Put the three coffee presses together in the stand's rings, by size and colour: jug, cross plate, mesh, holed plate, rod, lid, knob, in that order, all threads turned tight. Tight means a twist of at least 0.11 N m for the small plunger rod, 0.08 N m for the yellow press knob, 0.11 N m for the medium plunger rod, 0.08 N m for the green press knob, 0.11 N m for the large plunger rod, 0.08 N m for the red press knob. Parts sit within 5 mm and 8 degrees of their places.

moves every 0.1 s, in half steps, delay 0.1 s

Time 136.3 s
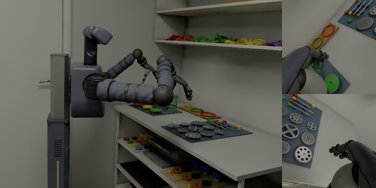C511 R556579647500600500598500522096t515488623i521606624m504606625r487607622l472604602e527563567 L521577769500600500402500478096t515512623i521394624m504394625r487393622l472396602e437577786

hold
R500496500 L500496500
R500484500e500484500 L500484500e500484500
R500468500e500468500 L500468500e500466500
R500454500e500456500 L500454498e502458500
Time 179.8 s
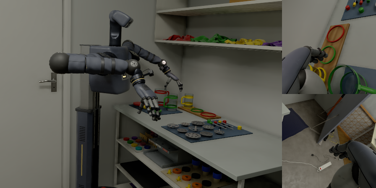C511 R513583562500600500568500427096t515488623i521606624m504606625r487607622l472604602e416532562 L568598827500600500404500529096t515516621i521390622m504390623r487389620l472391599e475517825

L502508500
hold
hold
hold
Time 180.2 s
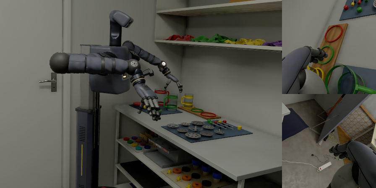C511 R513583562500600500568500427096t515488623i521606624m504606625r487607622l472604602e416532562 L568600827500600500404500529096t515516621i521390622m504390623r487389620l472391599e475519825

hold
L500518502
L500536502
L500546502502500501500
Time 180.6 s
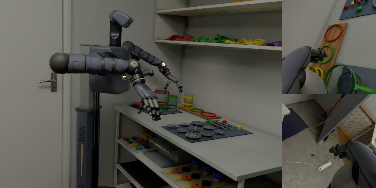C511 R513583562500600500568500427096t515488623i521606624m504606625r487607622l472604602e416532562 L568603827500600500404500529096t515516621i521390622m504390623r487389620l472391599e475519825

L500544500
L500536500500500500500
L500526500
L498514500
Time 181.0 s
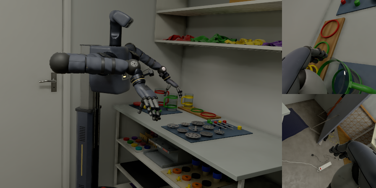C511 R513583562500600500568500427096t515488623i521606624m504606625r487607622l472604602e416532562 L568612827500600500404500529096t515516621i521390622m504390623r487389620l472391599e478523826

hold
hold
Lt501498502i500505502m500504502r500506502l500507504
Lt500490504i500513503m500512502r500514502l500513507
L500500500t500489504l500511506
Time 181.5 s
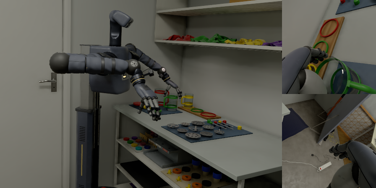C511 R513583562500600500568500427096t515488623i521606624m504606625r487607622l472604602e416532562 L568613827500600500404500529096t515516622i521393623m504392624r487392621l472395602e479524826

Lt500488502m500511501r500512500l500505503
Lt500504499i500501500r500504500
Lm500505500r500504500l500501500
Lt500494501i500505501m500501500r500503500l500505502
Lt501479504i500509502
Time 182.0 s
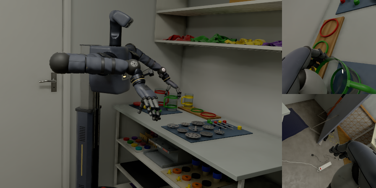C511 R513583562500600500568500427096t515488623i521606624m504606625r487607622l472604602e416532562 L568613827500600500404500529095t515512623i521402625m504404625r487405622l472403606e479524826

Lt501471503i500511501m500501500
Lt500476502i500513501m500505500
Lt500480502i499514501m500507500r500501500
Lt500484502i499515502m500508500r500504500
hold
